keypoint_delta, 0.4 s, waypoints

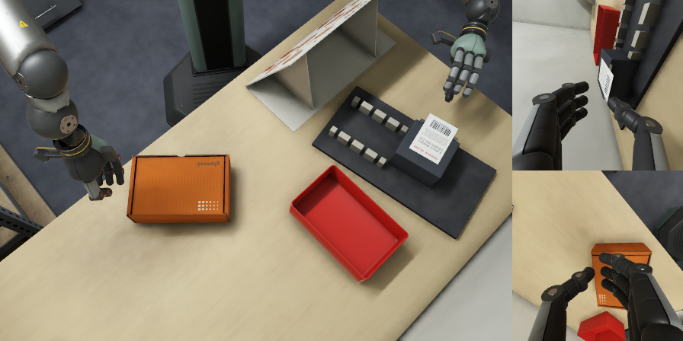R -315 834 282, 7 98 -18, -1 18 98, 8, tips 0 -13 145, 23 11 147, 0 12 147, -23 12 147. L 475 891 539, -38 18 -91, 7 98 16, 29, tips 0 24 145, 23 -22 146, 0 -22 147, -23 -22 147. Base. Camera 1838, 0 94 35, 100 1 0

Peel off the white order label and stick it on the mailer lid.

R500500500500499496500500505t500500500i500500500m500500500r500500500 L491520478500497499500506500t500500500i500500500m500501500r500501500 B500500500
